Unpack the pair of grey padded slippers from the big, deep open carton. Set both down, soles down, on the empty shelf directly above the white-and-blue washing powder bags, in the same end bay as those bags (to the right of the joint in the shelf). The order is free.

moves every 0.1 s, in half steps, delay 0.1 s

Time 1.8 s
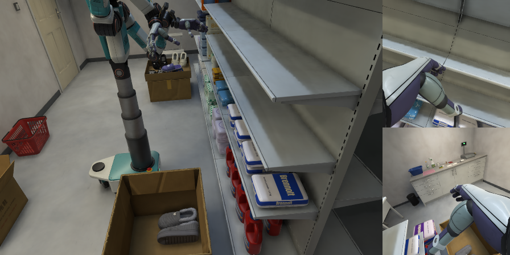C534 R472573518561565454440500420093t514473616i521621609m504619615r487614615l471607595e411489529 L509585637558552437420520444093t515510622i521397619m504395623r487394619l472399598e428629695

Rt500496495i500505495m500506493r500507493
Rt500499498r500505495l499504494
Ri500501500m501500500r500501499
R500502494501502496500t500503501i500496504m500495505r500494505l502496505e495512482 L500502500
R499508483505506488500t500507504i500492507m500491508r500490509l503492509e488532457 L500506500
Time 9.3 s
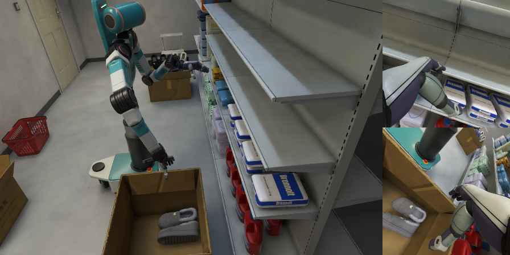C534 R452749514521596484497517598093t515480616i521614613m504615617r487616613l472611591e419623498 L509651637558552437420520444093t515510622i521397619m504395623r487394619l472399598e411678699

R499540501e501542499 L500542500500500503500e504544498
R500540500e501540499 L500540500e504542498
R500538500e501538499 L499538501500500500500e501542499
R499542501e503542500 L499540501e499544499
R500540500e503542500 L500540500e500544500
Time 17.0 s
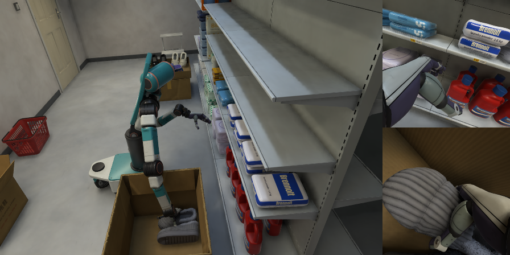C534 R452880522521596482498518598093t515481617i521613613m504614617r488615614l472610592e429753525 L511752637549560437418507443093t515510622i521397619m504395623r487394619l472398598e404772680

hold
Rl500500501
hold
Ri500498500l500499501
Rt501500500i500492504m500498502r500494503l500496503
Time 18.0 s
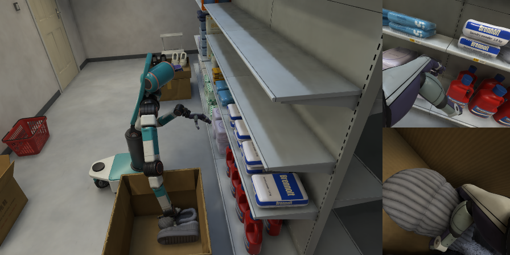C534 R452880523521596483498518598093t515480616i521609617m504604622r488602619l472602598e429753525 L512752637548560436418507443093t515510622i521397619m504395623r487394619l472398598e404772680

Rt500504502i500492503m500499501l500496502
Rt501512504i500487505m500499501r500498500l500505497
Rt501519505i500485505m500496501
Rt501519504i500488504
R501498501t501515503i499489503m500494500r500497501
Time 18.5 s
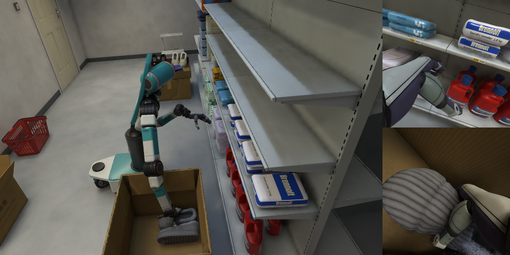C534 R452880522521596483498518598093t514489620i521603619m504600623r488600619l472603597e429753525 L512752637548560436418507443093t515510622i521397619m504395623r487394619l472398598e404772680

R502486504504502501500t501514502i499488503m500493500r500495501
R502468504t501518503i499484504m500489500r500493501
R503450503r500491500
R500430500 L500498500
R500410497t500520503i500487503m500492500r500493500
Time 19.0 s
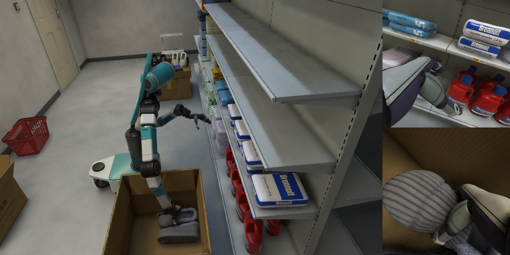C534 R452872523520597484499517599090t515491622i521598621m504595623r488595619l472603597e427746517 L511752637549560437418507443093t515510622i521397619m504395623r487394619l472398598e404772680

R500400497t500521503m500492500r500495501
R500398497r500495501
R500400494500500503500i500488502
R501400490500500508500r500496501
R501402482501500514500 L500500500
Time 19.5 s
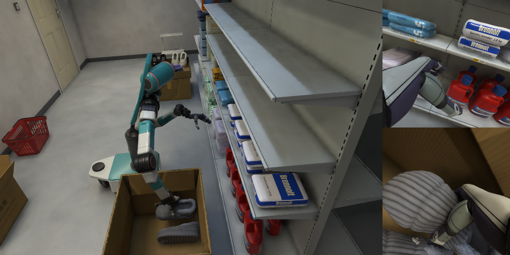C534 R452848522519597483499517599089t516490622i520596621m504593623r488594619l472603597e427719500 L511752637549560437418507443093t515510622i521397619m504395623r487394619l472398598e404772680

R497406470499500521500r500497500
R496412463501500525500r500498500
R496418463500500527500
R493428466500500524500r500497500
R496440472498500520500
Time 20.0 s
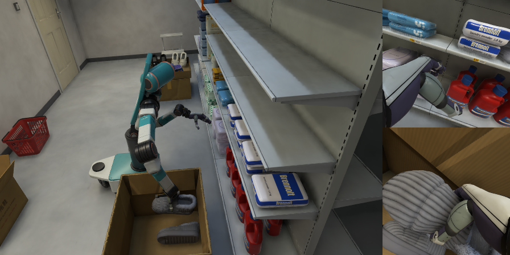C534 R451821513498599483495517598089t516490622i520595621m504593623r488595619l472603597e432695494 L512752637549560437418507443093t515510622i521397619m504395623r487394619l472398598e404772680

R499458480499500513500
Rr500496501
R500496500
R500500500500500500500
R500498500r500497500
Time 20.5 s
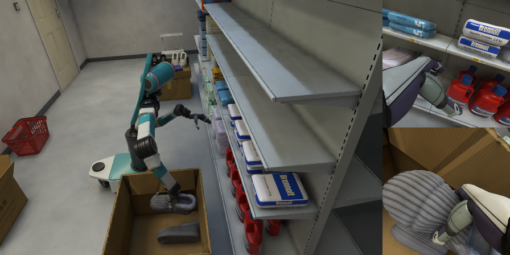C534 R450814510490598483494517598089t516490622i520595621m504593623r487594620l472603597e433688494 L511752637549560437418507443093t515510622i521397619m504395623r487394619l472398598e404772680

Rr500498500
hold
Rr500497500
hold
hold
Rr500496501
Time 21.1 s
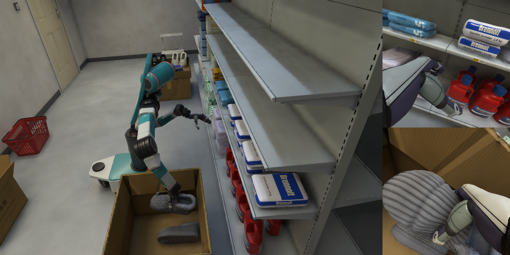C534 R450814510490598483494517598089t516490622i520595621m504593623r487594619l472603597e433688494 L511752637549560437418507443093t515510622i521397619m504395623r487394619l472398598e404772680

hold
hold
Rr500497500
hold
hold
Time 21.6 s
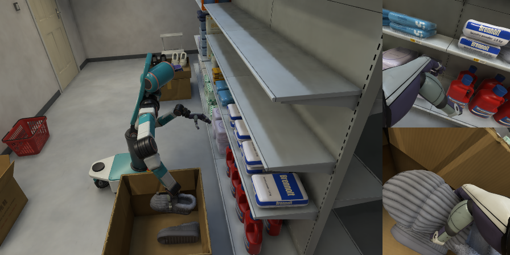C534 R450814510490598483494517598089t516490622i520595621m504593623r487594620l472603597e433688494 L511752637549560437418507443093t515510622i521397619m504395623r487394619l472398598e404772680

L500498500
Rr500496501
hold
L500500500
Rr500498500
hold
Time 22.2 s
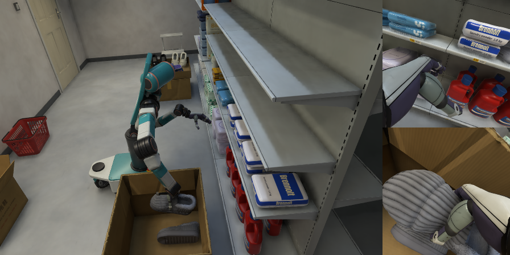C534 R450814510490598483494517598089t516490622i520595621m504593623r487594620l472603597e433688494 L511752637548560437418507443093t515510622i521397619m504395623r487394619l472398598e404772680

L499498501
Rr500497500
hold
Rr500496501
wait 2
Rr500498500
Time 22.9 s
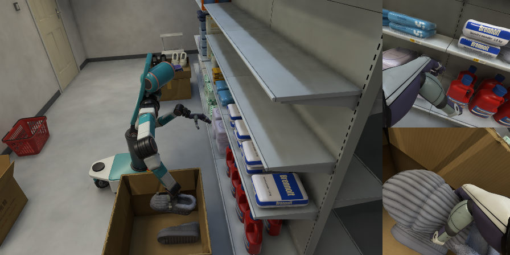C534 R450814510490598483494517598089t516490622i520595621m504593623r487594620l472603597e433688494 L511752637549560437418507443093t515510622i521397619m504395623r487394619l472398598e404772680

hold
hold
Rr500497500
hold
L500500500
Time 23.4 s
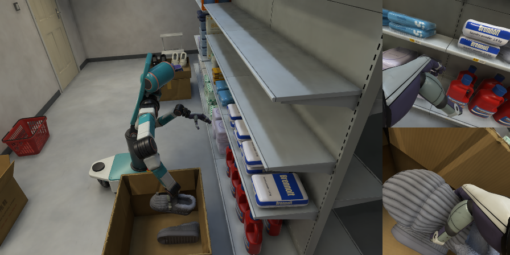C534 R450814510490598483494517598089t516490622i520595621m504593623r487594619l472603597e433688494 L511752636548560436418507444093t515510622i521397619m504395623r487394619l472398598e404772680

R501498501r500496501 L499500501
hold
hold
R500498500r500498500 L500498500
hold
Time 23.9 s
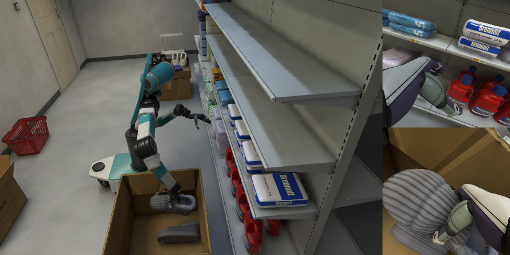C534 R450814510490598483494517598089t516490622i520595621m504593623r487593620l472603597e433688494 L511752637549560437418507443093t515510622i521397619m504395623r487394619l472398598e404772680

hold
R497498500r500497500
hold
hold
Rr500496501
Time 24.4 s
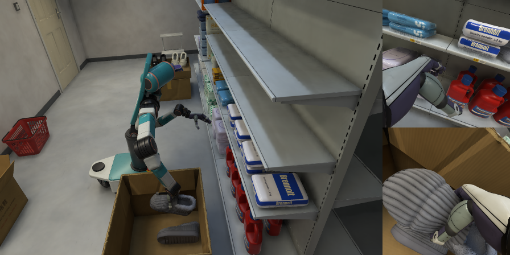C534 R450814510490598483494517598088t516490622i520595621m504593623r487593619l472603597e433688494 L511752637549560437418507443093t515510622i521397619m504395623r487394619l472398598e404772680

hold
hold
Rr500498500
R500498500
hold
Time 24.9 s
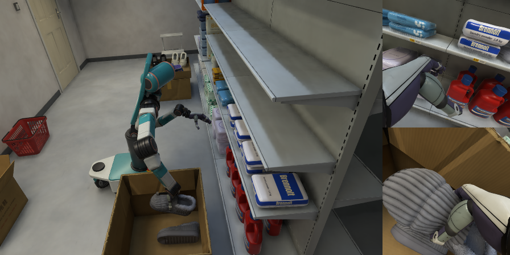C534 R450814510490598483494517598089t516490622i520595621m504593623r487593620l472603597e433688494 L512752637549560437418506443093t515510622i521397619m504395623r487394619l472398598e404772680

L500500500
Rr500497500 L501500499
hold
hold
Rr500497500
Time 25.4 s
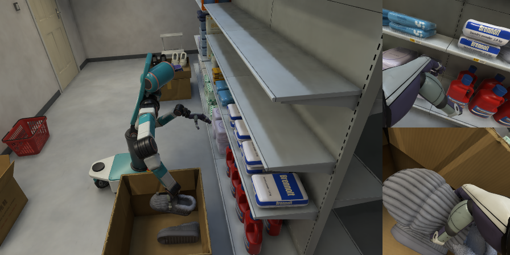C534 R450814510490598483494517598089t516490622i520595621m504593623r487593619l472603597e433688494 L511752637549560437418507443093t515510622i521397619m504395623r487394619l472398598e404772680

hold
hold
Rr500496500
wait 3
Rr500496501
hold
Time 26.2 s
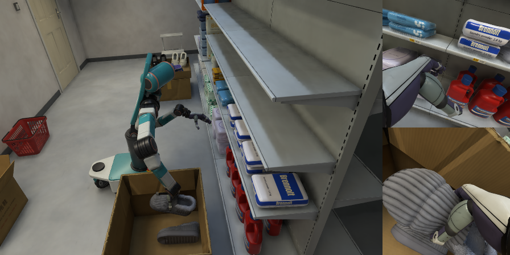C534 R450814510490598483494517598089t516490622i520595621m504592623r487592619l472603597e433688494 L512752636548560436418507443093t515510622i521397619m504395623r487394619l472398598e404772680

hold
Rr500498500 L499498501
R501498501
L499500501
L499500501
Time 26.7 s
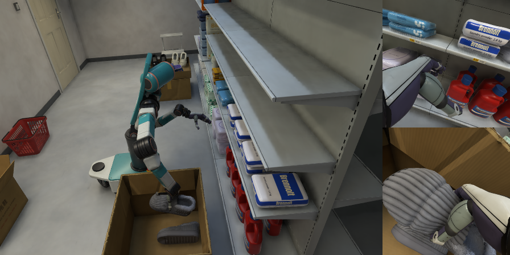C534 R450814510490598483494517598089t516490622i520595621m504593623r487592619l472603597e433688494 L511752637548560437418507443093t515510622i521397619m504395623r487394619l472398598e404772680

Rr500497500
hold
hold
hold
Rr500496500 L499498499
hold
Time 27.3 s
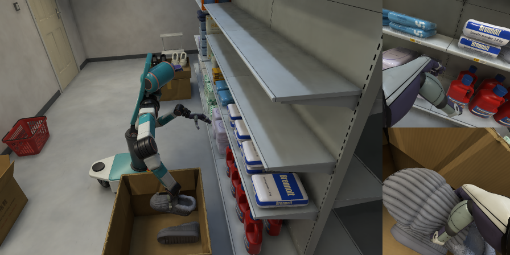C534 R450814510490598483494517598089t516490622i520595621m504592623r487592619l472603597e433688494 L512752637549560437418507443093t515510622i521397619m504395623r487394619l472398598e404772680

hold
hold
hold
Rr501496501
hold
hold
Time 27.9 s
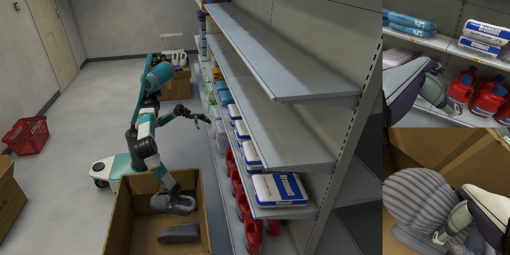C534 R450814510490598483494517598089t516490622i520595621m504592623r487592619l472603597e433688494 L512752637549560437418506443093t515510622i521397619m504395623r487394619l472398598e404772680

R500498500r500497500
Rr500498500
hold
Rr500497500
hold
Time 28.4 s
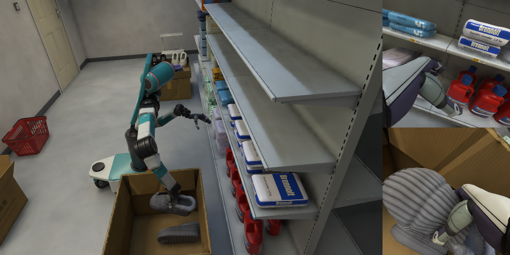C534 R450814510490598483494517598089t516490622i520595621m504592623r487592619l472603597e433688494 L511752637549560437418507443093t515510622i521397619m504395623r487394619l472398598e404772680

hold
hold
Rr501496500
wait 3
Rr500496501
hold
hold
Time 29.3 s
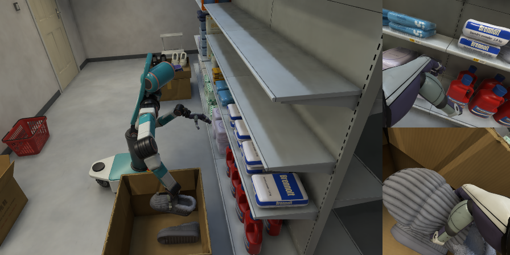C534 R450814510490598483494517598089t516490622i520595621m504592623r488592619l472603597e433688494 L512752637548560437418506443093t515510622i521397619m504395623r487394619l472398598e404772680

Rr500497500 L499498501
hold
R501498501
hold
hold
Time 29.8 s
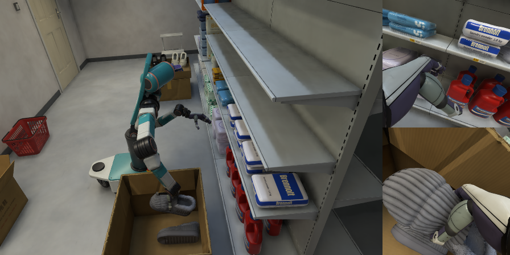C534 R450814510490598483494517598089t516490622i520595621m504592623r487592619l472603597e433688494 L512752637549560437418507443093t515510622i521397619m504395623r487394619l472398598e404772680

R500498500
hold
hold
hold
hold
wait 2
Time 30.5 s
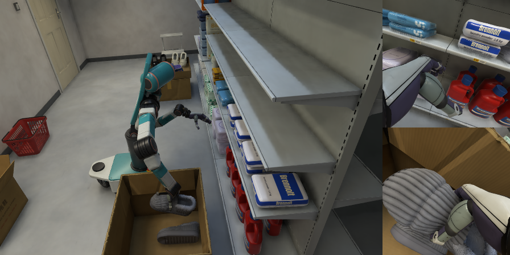C534 R450814510490598483494517598089t516490622i520595621m504592623r487592619l472603597e433688494 L512752637549560437418507443093t515510622i521397619m504395623r487394619l472398598e404772680

hold
Rr500496500
hold
hold
hold
Rr500496501
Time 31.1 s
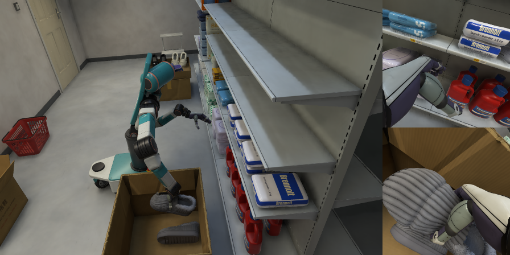C534 R450814510490598483493517598089t516490622i520595621m504592623r487591619l472603597e433688494 L511752637549560437418507443093t515510622i521397619m504395623r487394619l472398598e404772680

hold
hold
Rr500497500
Rr500498500
hold
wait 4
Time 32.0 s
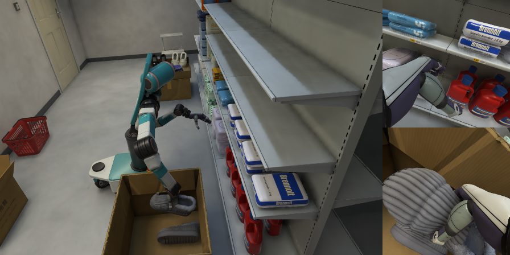C534 R450814510490598483494517598089t516490622i520595621m504592623r487592619l472603597e433688494 L512752637549560437418507443093t515510622i521397619m504395623r487394619l472398598e404772680

hold
hold
hold
hold
hold
hold
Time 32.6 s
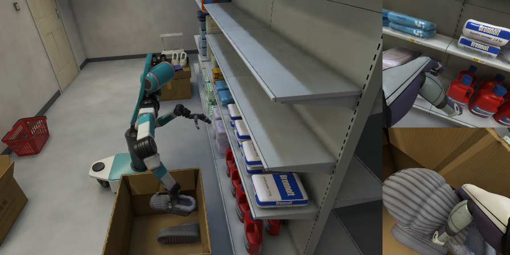C534 R450814510490598483494517598089t516490622i520595621m504592623r487592619l472603597e433688494 L511752637549560437418507443093t515510622i521397619m504395623r487394619l472398598e404772680

hold
hold
hold
hold
hold
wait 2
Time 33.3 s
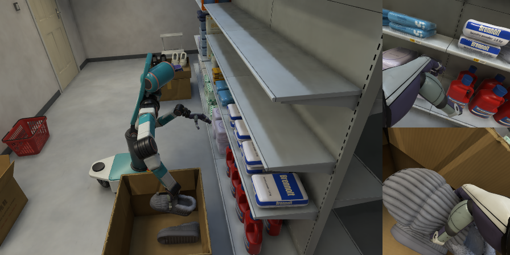C534 R450814510490598483494517598089t516490622i520595621m504592623r487592619l472603597e433688494 L512752637549560437418507443093t515510622i521397619m504395623r487394619l472398598e404772680

hold
hold
hold
hold
hold
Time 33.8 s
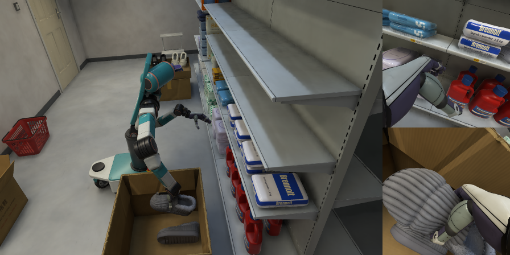C534 R450814510490598483493517598089t516490622i520595621m504592623r487592619l472603597e433688494 L511752637549560437418507443093t515510622i521397619m504395623r487394619l472398598e404772680

hold
hold
hold
hold
hold
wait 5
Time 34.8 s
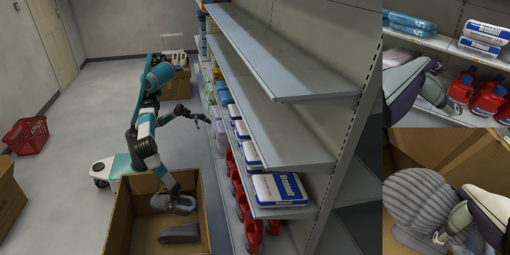C534 R450814510490598483494517598089t516490622i520595621m504592623r487592619l472603597e433688494 L512752637549560437418507443093t515510622i521397619m504395623r487394619l472398598e404772680

hold
hold
R497498500
L499500499
L499500501
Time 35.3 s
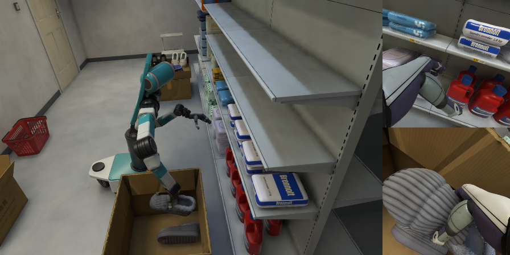C534 R450814510490598483494517598089t516490622i520595621m504592623r487592619l472603597e433688494 L511752637548560437418507443093t515510622i521397619m504395623r487394619l472398598e404772680

R503496500
hold
R500498500 L500498500
hold
R497498500 L499498499
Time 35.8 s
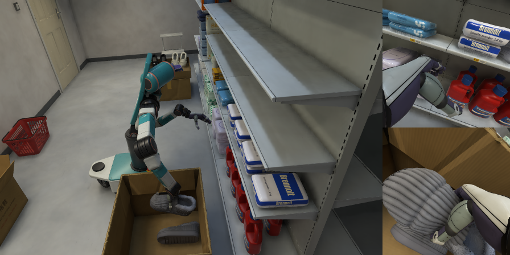C534 R450814510490598483494517598089t516490622i520595621m504592623r487592619l472603597e433688494 L512752637549560437418507443093t515510622i521397619m504395623r487394619l472398598e404772680

hold
hold
hold
hold
hold
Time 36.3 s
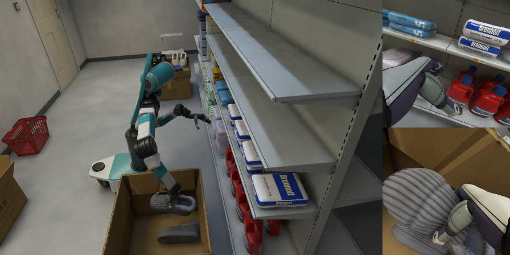C534 R450814510490598483494517598089t516490622i520595621m504592623r487592619l472603597e433688494 L511752637549560437418507443093t515510622i521397619m504395623r487394619l472398598e404772680

hold
hold
R500498500 L500498500
hold
R499498499
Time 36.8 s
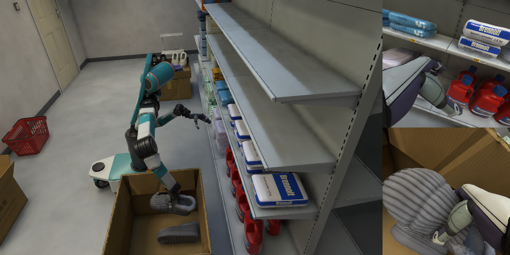C534 R450814510490598483494517598089t516490622i520595621m504592623r487592619l472603597e433688494 L511752637549560437418507443093t515510622i521397619m504395623r487394619l472398598e404772680

hold
R500494497499502499500 L499500499
R505480491497512497500
R511464483495522493500
R516454477495528487500 L500498503
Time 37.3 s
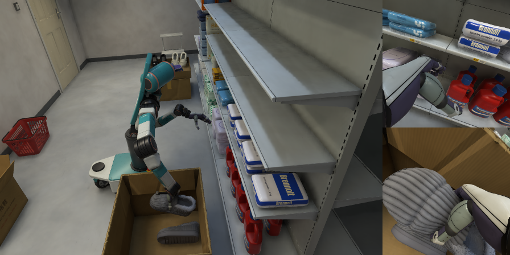C534 R450812509490598482498518598089t516490622i520595621m504593623r487592619l472603597e433686494 L511752636548560437418507443093t515510622i521397619m504395623r487394619l472398598e404772680

R517446472495534487500
R520434469495540485500
R523426469495544482500
R526424469495546482500
R528424469496546480500
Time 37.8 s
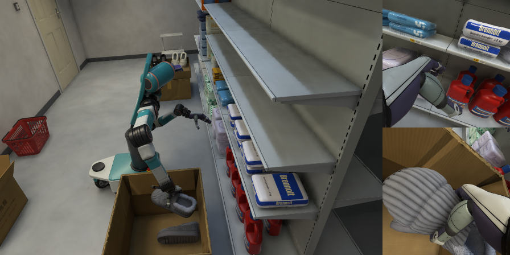C534 R456796501497598480534520592089t516490622i520595621m504592623r487592619l472603597e428668496 L512752637549560437418507443093t515510622i521397619m504395623r487394619l472398598e404772680

R531420472498546479500
R534416477499544477500e427454523
R537412480499542475500
R542408484500542473500
R546404488502540472500 L500498500
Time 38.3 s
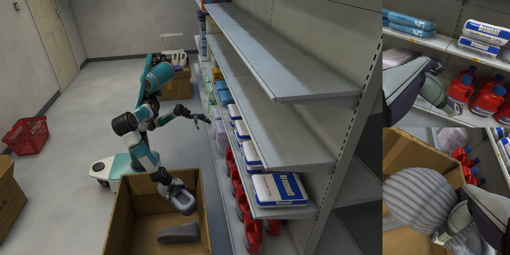C534 R465774494507597477572511568089t516490622i520595621m504592623r487592619l472603597e410654501 L511752636548560436418507444093t515510622i521397619m504395623r487394619l472398598e404772680

R553398492504538469500 L500500500
R559396498506534467500
R561394505506530464500
R564394510505524462500
R564396516507518460500r501497500
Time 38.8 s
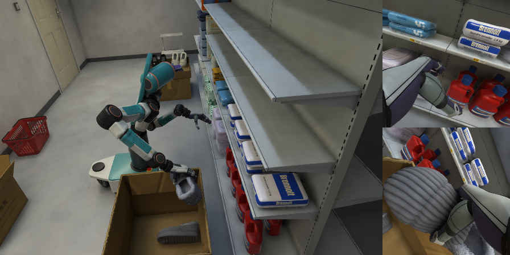C534 R481746493527593475591484539089t516490622i520595621m504592623r487592619l472603597e390650510 L512752637549560437418507443093t515510622i521397619m504395623r487394619l472398598e404772680

R565400521510514460500
R566404528510510460500
R568406535508504459500r500496500
R568408538507502460500 L500498500
R567410542505502462500
